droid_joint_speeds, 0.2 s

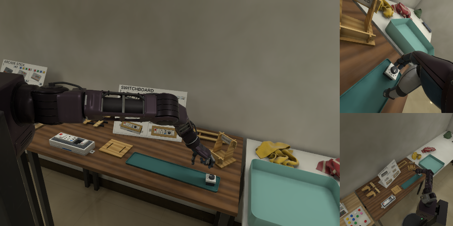R joints 79 88 -124 70 60 -52 112, 258 -678 91, 0 1 -100, -26 -97 -1, 61, tips 13 2 104, 20 77 106, 5 76 105, -8 34 55, -18 33 50. Torso joints 809. Base. Camera -510 -399 722, 89 -13 -44, -11 -99 7

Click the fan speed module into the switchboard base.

[-0.39, -0.19, -0.12, -0.80, 0.72, 0.62, -0.56, 0.24, 0.000, 0.000, 0.000, 0.000, 0.000, 0.000, 0.000, 0.000, 0.000, 0.000, 0.000, 0.000, 0.000, 0.000, 0.000, 0.000, 0.000, 0.000, 0.00]
